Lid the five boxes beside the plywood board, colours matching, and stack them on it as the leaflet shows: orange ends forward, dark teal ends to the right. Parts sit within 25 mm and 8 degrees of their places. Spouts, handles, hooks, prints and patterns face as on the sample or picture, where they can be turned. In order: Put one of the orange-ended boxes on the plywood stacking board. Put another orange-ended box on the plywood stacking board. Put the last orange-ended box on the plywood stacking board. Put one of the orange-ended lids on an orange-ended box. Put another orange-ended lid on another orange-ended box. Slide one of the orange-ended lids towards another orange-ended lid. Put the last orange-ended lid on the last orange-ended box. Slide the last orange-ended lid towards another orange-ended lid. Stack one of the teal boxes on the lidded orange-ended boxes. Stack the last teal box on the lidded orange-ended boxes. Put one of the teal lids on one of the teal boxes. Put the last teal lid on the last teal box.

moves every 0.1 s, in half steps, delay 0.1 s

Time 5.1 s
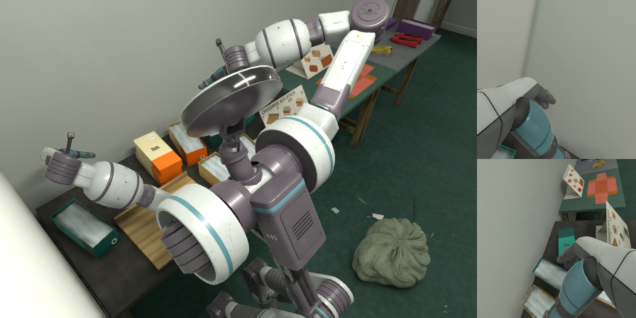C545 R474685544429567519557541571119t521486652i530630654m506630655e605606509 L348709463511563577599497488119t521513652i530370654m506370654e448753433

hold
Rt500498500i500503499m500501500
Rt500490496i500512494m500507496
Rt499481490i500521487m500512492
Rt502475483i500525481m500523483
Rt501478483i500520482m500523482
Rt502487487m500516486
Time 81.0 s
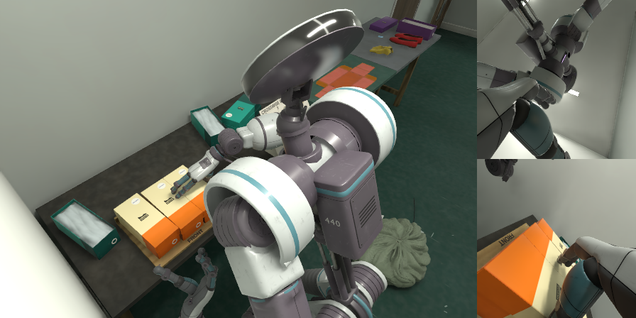C545 R452753462455589505435471430119t522482650i530629654m505633653e598707520 L462703351448419527415553497119t521514652i530370654m506370654e545724263

R509500508t499503501
Rt500501500
Rt500499500
Rt500498499
hold
Re493478514
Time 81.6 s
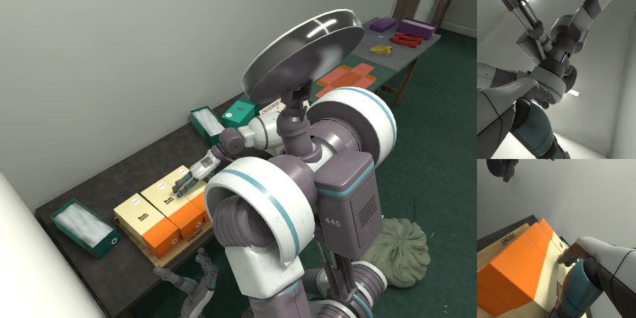C545 R453753463455589505435471430119t521483650i530629654m505633653e599706520 L462703351448419527415553497119t521514652i530370654m506370654e545724263

Re487458527
Re484448532
Re482448531
Re481450528
Re481450526
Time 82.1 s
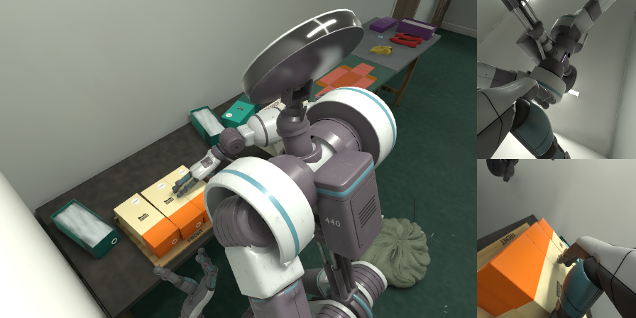C545 R453753463455589505435471430119t521483650i530629654m505633653e595694527 L462703351448419527415553497119t521514652i530370654m506370654e545724263

Re479452525
Re480452523
Re480456520
Re479456517
Re479458517
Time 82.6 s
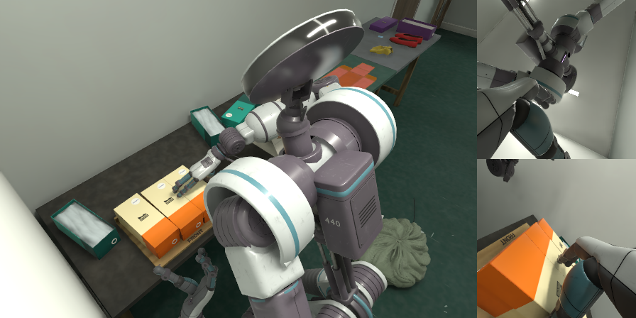C545 R453753463455589505435471430119t521483650i530629654m505633653e590682532 L462703351448419527415553497119t521514652i530370654m506370654e545724263

Re477458516
Re478460515
Re480462513
Re479464510
Re483472508
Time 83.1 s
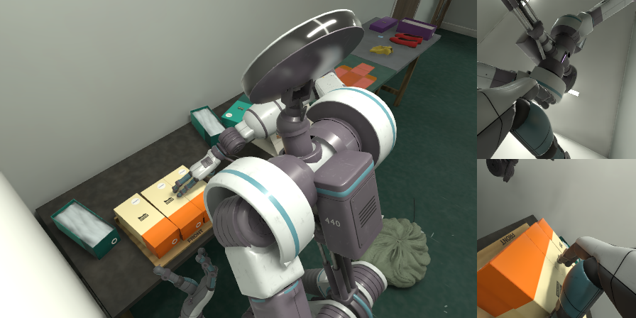C545 R453753463455589505435471430119t521483650i530629654m505633653e585673536 L462703351448419527415553497119t521514652i530370654m506370654e545724263

hold
hold
hold
R500476500t500501500i500504498
R497450498e496462509
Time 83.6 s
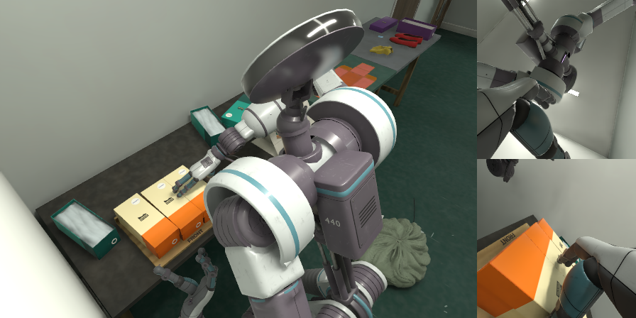C545 R453753463455589505435471430119t521483650i530629654m505633653e584670537 L463703351448419527415553497119t521514652i530370654m506370654e545724263

R483422493e478442512
R463414483502498497500e451434513
R430426471504496491500e402436507
R403452458506496487500e360440499
R386476452506494487500e340448486
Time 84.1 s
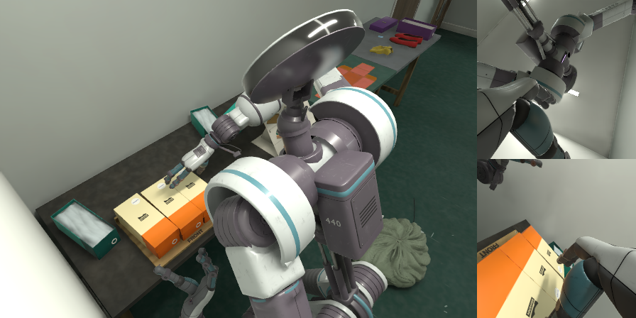C545 R444735459458591506435475428119t521484650i530628654m505633653e565655539 L463703351449418527415553497119t521514652i530370654m506370654e545724263

R381492451503494488500e339456471
R385504453502494489500e349464461
R388512453500494493500e359468453
R388516453499492497500e369478448
R386518454499492502500e380484443
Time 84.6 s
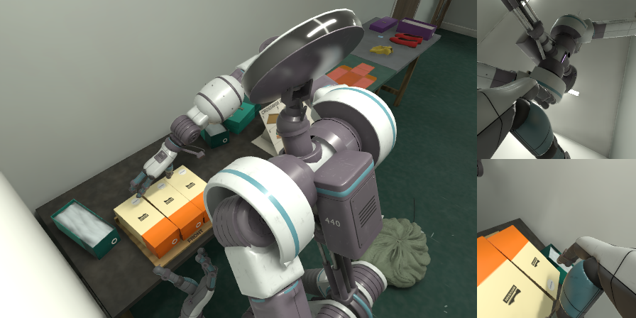C545 R414735446467594506437483424119t521484650i529628654m505633653e526644528 L463703351448419527415553497119t521514652i530370654m506370654e545724263

R386518454502494504500e387488435
R386518454504494505500e391498429
R386522452508494503500e401528428
R389528451512494500500e406542421
R389530451516496498500e403534410
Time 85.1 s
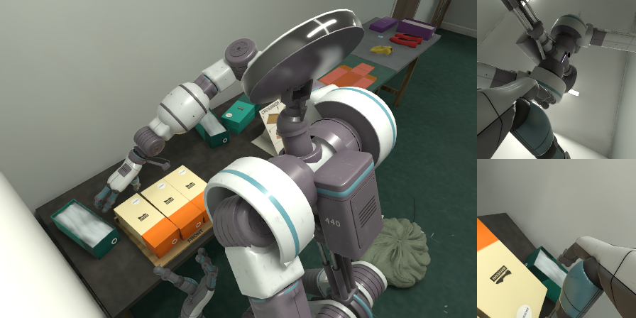C545 R385740433466594508442486420119t521484650i529628654m505633653e498646509 L463703351448419527415553497119t521514652i530370654m506370654e545724263

R386530454518496498500e404528399
R396544454518496495500e420562402
R406542460514498497500e443590412
R437548476508500498500e468598436
R463542490504500501500e487578458
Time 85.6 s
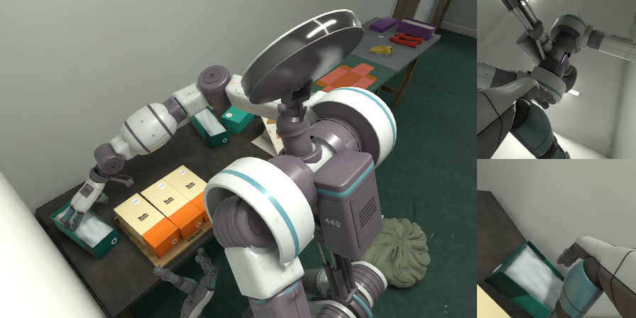C545 R359749422470594518445499417119t521484650i529628654m505633653e480662486 L462703351448419527415553497119t521514652i530370654m506370654e545724263

R484528499e498546482
Re502518494
R501504503502500501500
hold
hold
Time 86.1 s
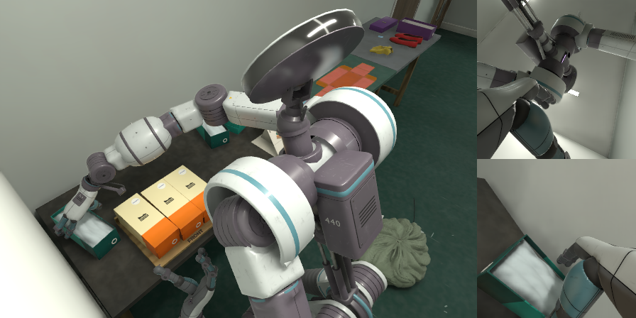C545 R355753421470593520445500416119t521484650i529628654m505633653e480668483 L463703351449419527415553497119t521514652i530370654m506370654e545723263

hold
hold
hold
R501500503
hold
hold
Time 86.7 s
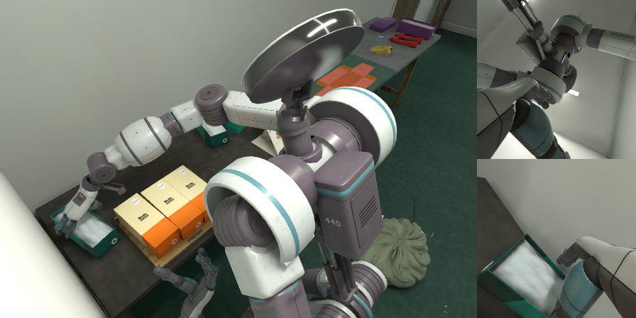C545 R355754422470593520445500416119t521484650i529628654m505633653e480668483 L463703351448419527415553497119t521514652i530370654m506370654e545723263

hold
R498512499
R499524497e503530495
R499530497e507542493
R500528500502500501500e507538493
R499518502e506526494
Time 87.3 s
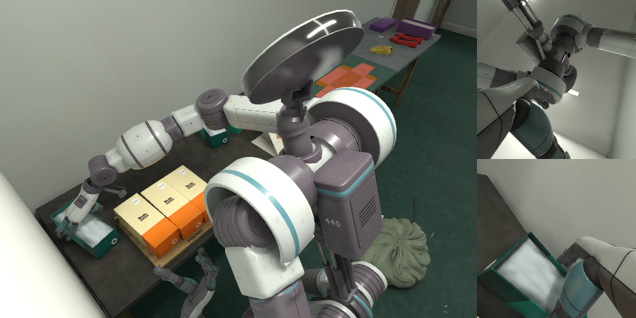C545 R355758421470593520445500416119t521484650i529628654m505633653e481675482 L462703351448419527415553497119t521514652i530370654m506370654e545724263

R500514500i501508496e505524496
Ri501509496
Ri501509495
R500500500i500505497
Ri500502499
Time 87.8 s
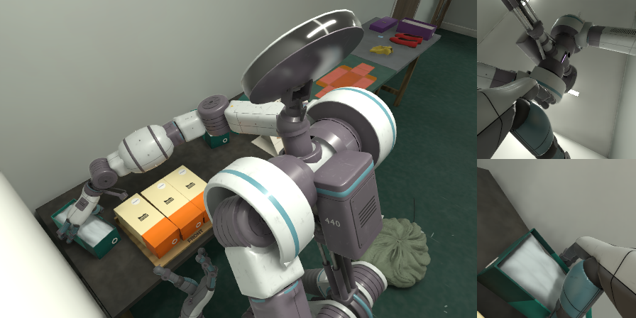C545 R355761421470593521445501416119t521484650i530630653m505633653e481678481 L463703351448419527415553497119t521514652i530370654m506370654e545724263

Ri500501499
Ri500502499
R501500498i500506497
hold
Ri501508496
Ri500503498
Ri500502499
hold
Rt503515504i500501500m500488502
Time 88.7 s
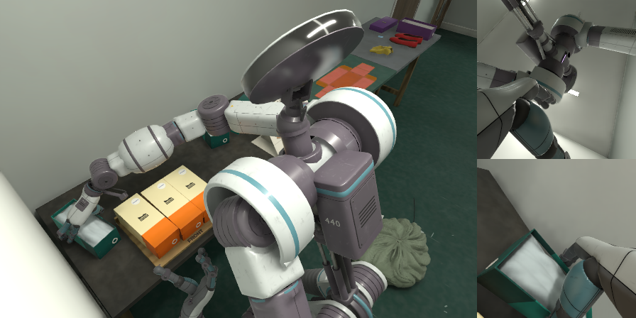C545 R355761421470593521445501416119t521484650i530629654m505633653e481678481 L462703351448419527415553497119t521514652i530370654m506370654e545724263

Rt503518505i501502499
Rt503518504i501505498m500488501
Rt502517503i501501500m500492500
Rt503520502i500496501
Rt504520502i500495502m500492500
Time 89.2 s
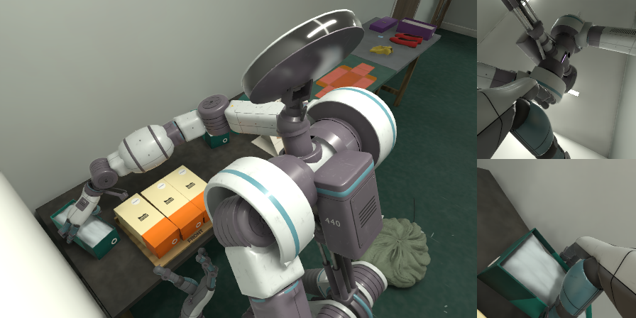C545 R355760421470593521445501416104t524502655i530631653m505622654e481678482 L463703351449419527415553497119t521514652i530370654m506370654e545724263

Rt504520501i500498501m501488500
Ri500497501m501488500
R500502500t502518501i500497501
Ri500496501
hold
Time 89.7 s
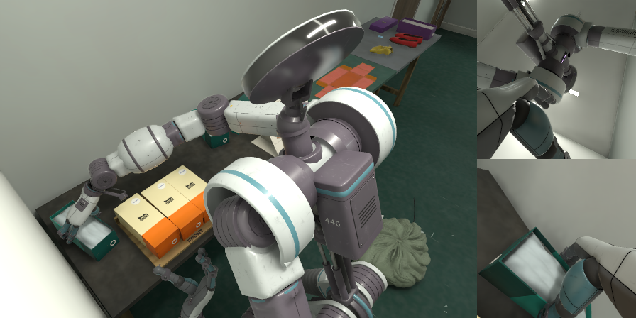C545 R355760421470593521445501416102t526505655i531632653m506623654e481677481 L463703351448419527415553497119t521514652i530370654m506370654e545724263

hold
R501484503e507510507
R501464503e512514510
R500442500e516516513
R500424500e510500514
R504428498e506486516
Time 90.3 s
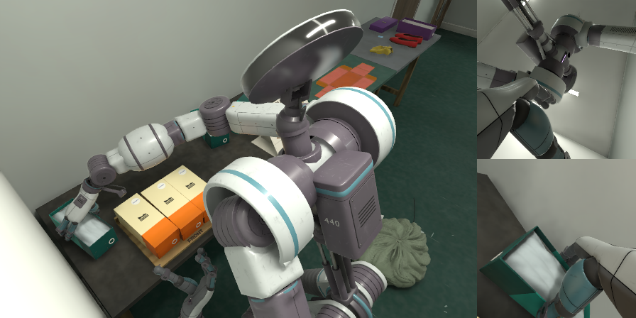C545 R355753421470593521445501416101t529506656i530631653m506623654e483680483 L462703351448419527415553497119t521514652i530370654m506370654e545724263

R503440502500498500500e503476517
R503468502e501484510
Re501492506
hold
hold
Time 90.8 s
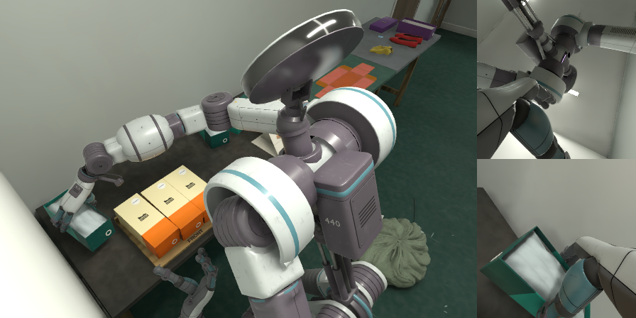C545 R356743422470593520446501416101t529506656i530631653m506623654e484677486 L462703351448419527415553497119t521514652i530370654m506370654e545724263

R506474502499496502500
R516450505499492502500
R538432522500478500500
R564432537501464498500e542476561
R586442551500450500500e557486573
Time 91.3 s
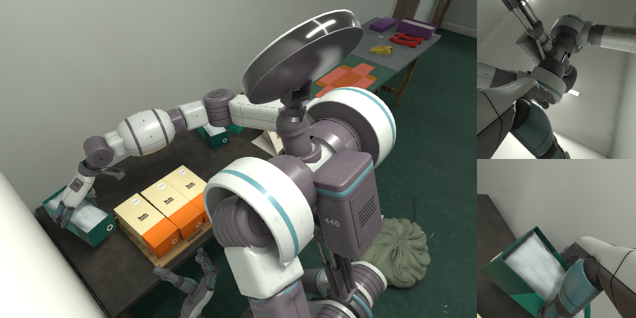C545 R361734424467593517455501410101t529506656i530631653m506623654e489673494 L462703351448419527415553497119t521514652i530370654m506370654e545724263

R600458559500440500500
R607478563501434498500
R607486563501434498500e561518549
R605494562501434498500e555512543
R605498562501434498500e550508537
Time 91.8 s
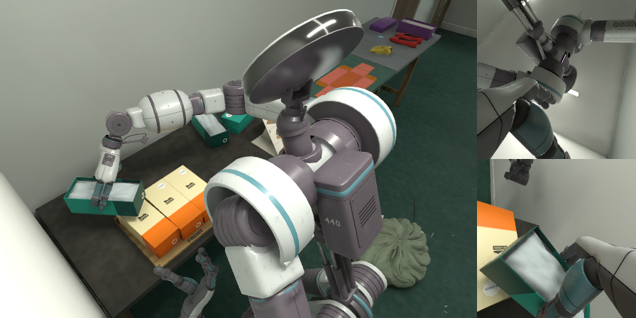C545 R387726438461592499508502400101t529506656i530631653m506623654e505675510 L462703351449419527415553497119t521514652i530370654m506370654e545724263

R605502562499434497500e546506532
R603504562499436497500e542500530
R599512560501438498500e537498527
R591518555501444498500e532500521
R569524540501456498500e522500514
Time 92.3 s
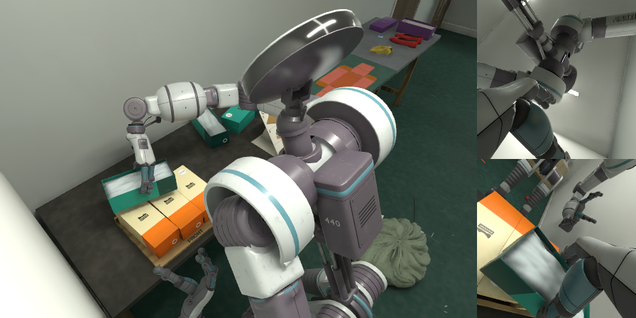C545 R413727453467592479561503420101t529506656i530631653m506623654e517677518 L462703351448419527415553497119t521514652i530370654m506370654e545724263

R546530525502472497500
R523532513502486497500
R508528503
R501522498
R500516500
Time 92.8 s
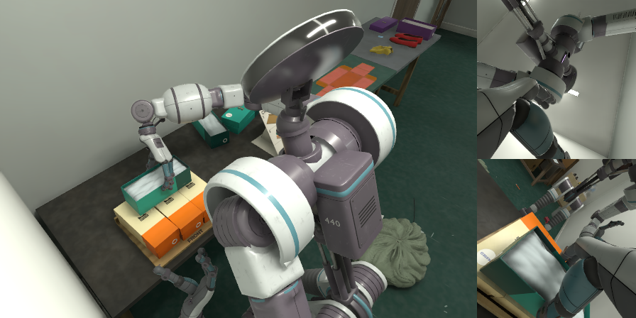C545 R421735458472592474574503433101t529506656i530631653m506623654e519679518 L462703351448419527415553497119t521514652i530370654m506370654e545724263

hold
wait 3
R500504500t499508500i500499500m500494500
R500502500t501500500i500499500m500499500
Rt500499500i500501500m500501500
Ri500501499
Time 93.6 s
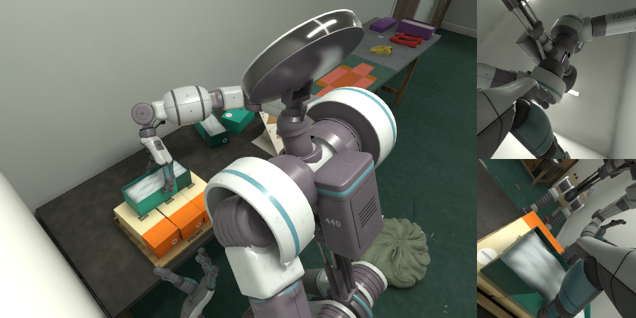C545 R421736458472592474574503432104t528504655i530632652m506625654e519680518 L463703351448419527415553497119t521514652i530370654m506370654e545724263

R499498502t500500501i500501499m500501500
R500494500t500500501i500501499
R504476501t500495500i500506497m500505500
R508452505500504500500t497486497m500507500
R515424524500514500500t494483495i500503498m500506500e527462528
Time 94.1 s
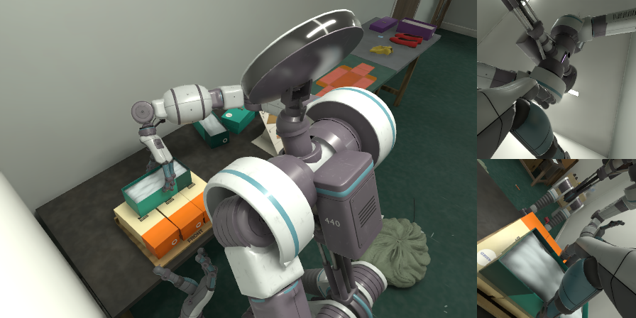C545 R422731458472593475573503432115t528498655i530637649m506630654e520678519 L462703351448419527415553497119t521514652i530370654m506370654e545724263

R521410548503524499500t495488496i500499500m500502500e546452540
R532422579507538500500i500498501e573452550
R542450599511548498500t498499500i500497502m500499500e595462552
R547476614516556498500e606468550
R545496618517560497500i500497502e604474542
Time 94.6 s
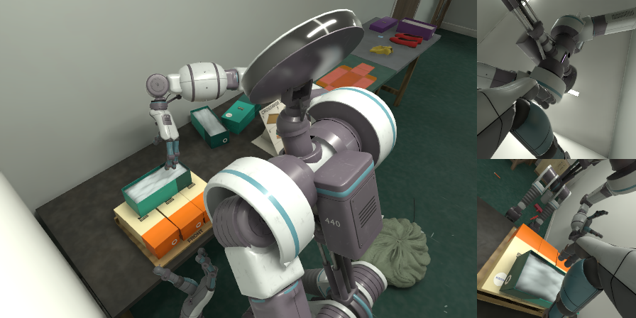C545 R430715479467594494544510411119t522486652i530635651m506632654e540667531 L463703351449419527415553497119t521514652i530370654m506370654e545724263

R544514615515560495500i500497502e601482532
R543522617511558498500i500497502e596488525
R543532617506554499500e596498518
R545538618502554501500i500498501e597506513
R545540618495554504500e595514508
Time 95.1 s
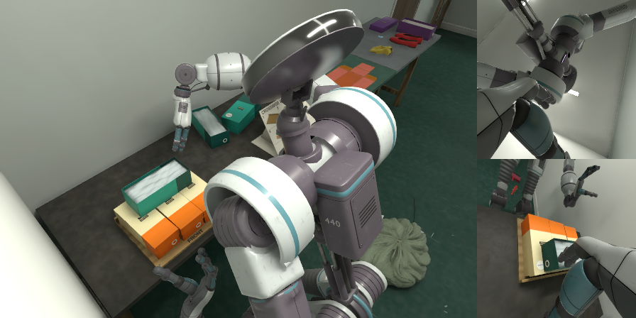C545 R442721511472594518495517402119t521486652i530632653m506631654e565665537 L462703351449419527415553497119t521514652i530370654m506370654e545723263

R544544615492552509500e596518503
R543542617490550512500e592518498
R543546617490550512500e587518495
R543548617491550513500e579518492
R543550614492550512500e570518491
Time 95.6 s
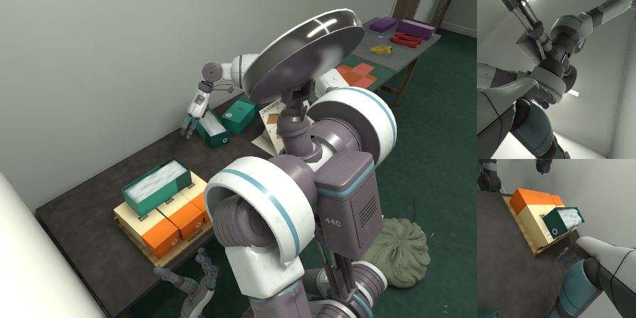C545 R453733542473594521450505414119t521486652i530631653m506631654e587669537 L463703351449419527415553497119t521514652i530370654m506370654e545723263

R541550613496550509500e559514491
R540556610497550508500e546512492
R536560602499546504500
R532564590501542503500
R521558564502530501500
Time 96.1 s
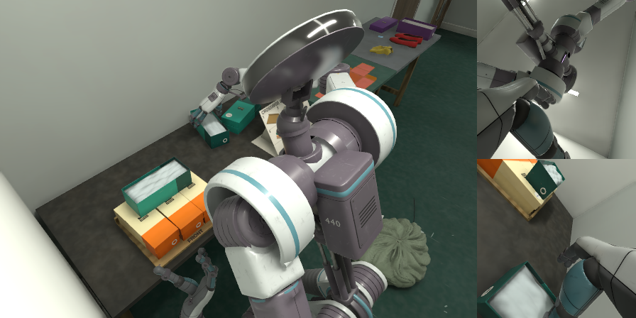C545 R463748569479594528418499442119t521486652i530631653m506631654e597673534 L463703351448419527415553497119t521514652i530370654m506370654e545724263

R513548539502518501500
R505530515503508499500
R501512503
R498500499502500501500
hold
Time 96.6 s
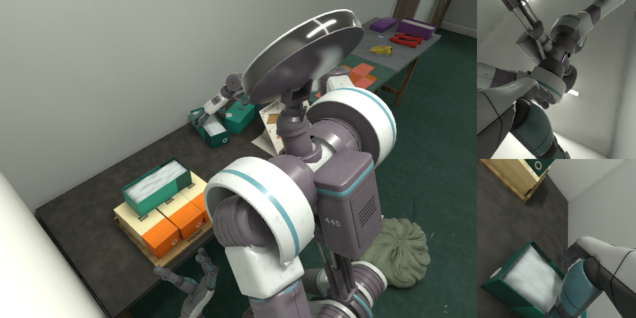C545 R465754575482593531414500450119t521486652i530631653m506631654e598675534 L462703351448419527415553497119t521514652i530370654m506370654e545724263

hold
R495514497
R493524496
R494532494e488506500
R498526499e493504500
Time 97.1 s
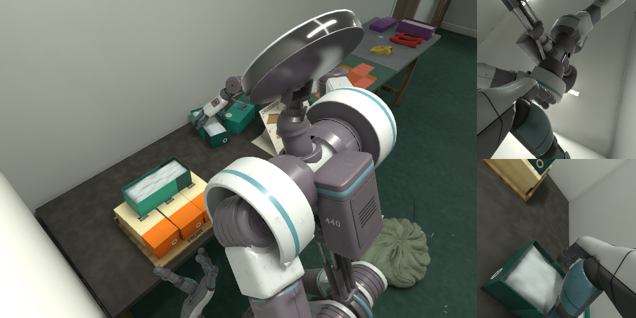C545 R464758574482593531414500449119t521486652i530631653m506631654e596677534 L462703351448419527415553497119t521514652i530370654m506370654e545724263

R500518500
R501514498
hold
hold
hold
Rt501505502m500486501
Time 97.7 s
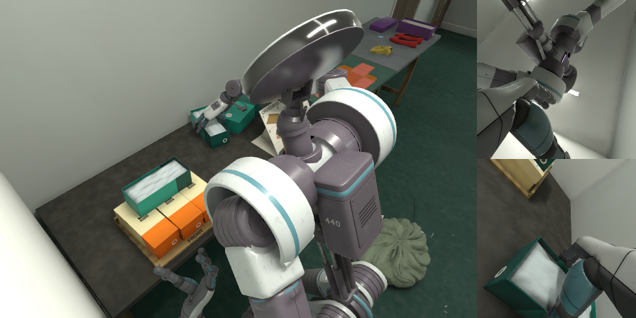C545 R464761574481593531414500449119t521486652i530631653m506631654e596678533 L462703351448419527415553497119t521514652i530370654m506370654e545724263

Rt502508501
Rt503517503m500488500
Rt504519504
Ri501501499m500493499
Rm501487500
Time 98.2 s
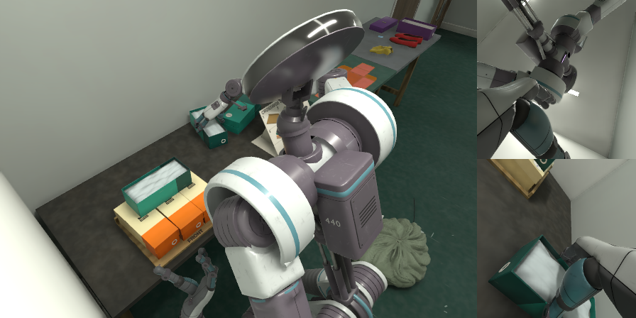C545 R465761574482593531414500449116t523492652i530634652m506623654e595677534 L463703351449419527415553497119t521514652i530370654m506370654e545724263

Rt502513504i501497501m501484500
Ri500498501m500483500
Rt500511502
Ri500499500
hold
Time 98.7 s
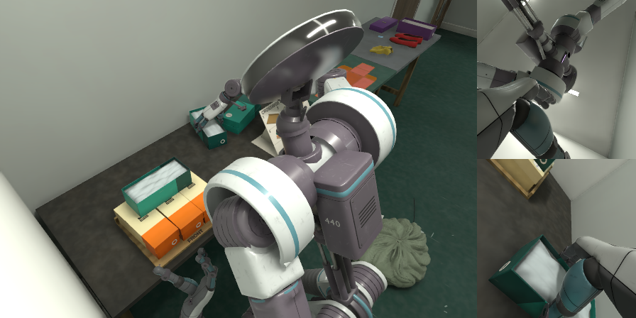C545 R464761574482593531414500449107t525498655i530631653m505620654e595678533 L462703351448419527415553497119t521514652i530370654m506370654e545724263

R503502502500502500500
hold
Rt500506501
Ri499491503
Ri499490503m501490500
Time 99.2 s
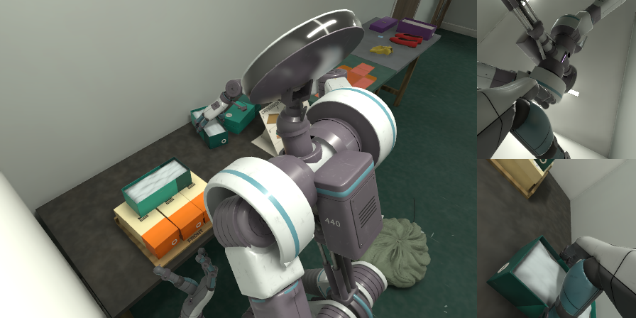C545 R465761574482593531413500450106t525498654i531630653m505617654e596678533 L463703351448419527415553497119t521514652i530370654m506370654e545724263

hold
hold
Ri501499500
Ri501500499
hold
hold
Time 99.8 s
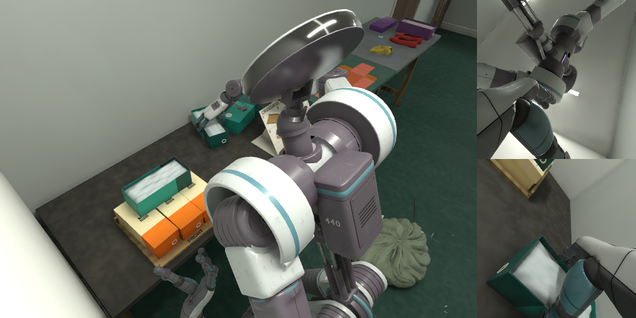C545 R465761574482593531413500450103t525497654i531623654m505616654e596678533 L463703351448419527415553497119t521514652i530370654m506370654e545724263

hold
hold
R498482499
R498464496500498500500
R498440489500494500500
R500428478500492500500
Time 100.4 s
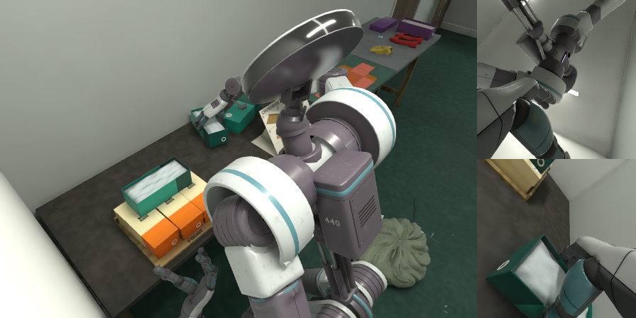C545 R464755573481593531414500448102t526497654i531623654m506616654e597675534 L462703351448419527415553497119t521514652i530370654m506370654e545724263

R499430476500490500500
R499446476500490500500e506474506
R498472484e502484504
R499488494
hold
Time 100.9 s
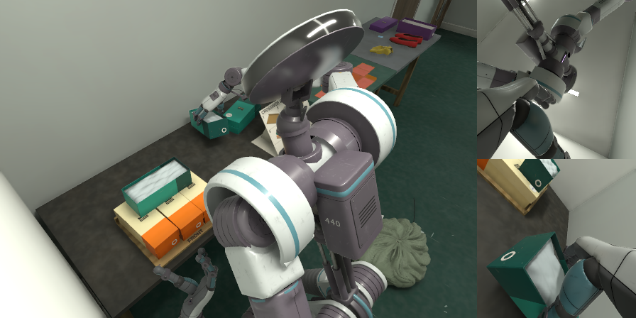C545 R464744568480593530418500443102t526497654i531624654m506616655e599671535 L462703351448419527415553497119t521514652i530370654m506370654e545724263

hold
R501472496500498500500
R500444486502494501500
R499416466503486502500
R497410443503478502500e511468505
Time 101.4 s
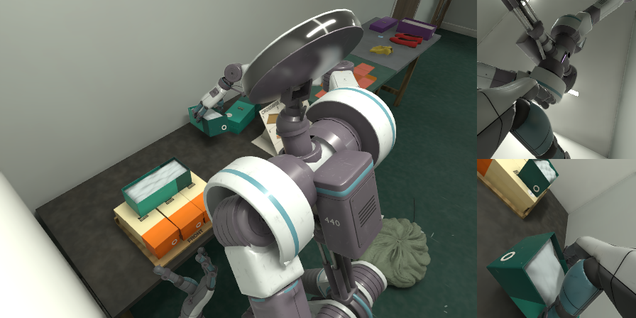C545 R464735565478593529420500440102t526497654i531624654m506616655e601668535 L462703351448419527415553497119t521514652i530370654m506370654e545724263

R493408419503468502500e509470504
R494418403505462503500e505476503
R493430390505456503500e498486503
R491440386505454503500e491490503
R491446382504452505500e485492505
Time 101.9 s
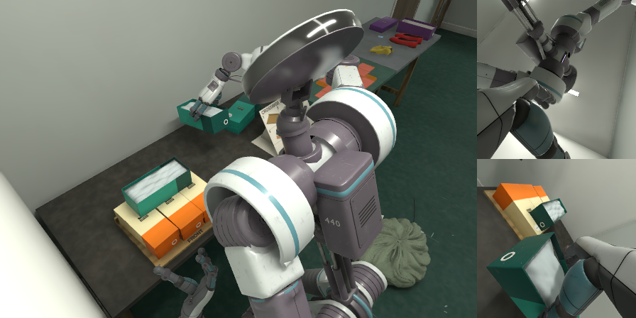C545 R462715541466591525445502417102t526497654i531624654m506616655e602663536 L463703351448419527415553497119t521514652i530370654m506370654e545724263

R490452381504450505500e478496505
R491458379504450505500e468504505
R489460378503450507500e462502506
R490466376501450506500e458504506
R488466375500448507500e446506505
